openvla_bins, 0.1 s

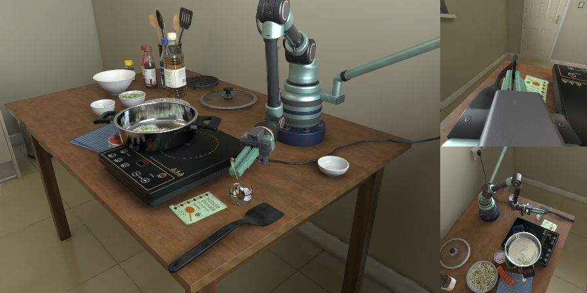R 39 57 898, -49 55 -68, -86 -16 49, 7. Camera 556, -3 -89 -45

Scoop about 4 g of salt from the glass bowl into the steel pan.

128 128 128 128 128 128 0
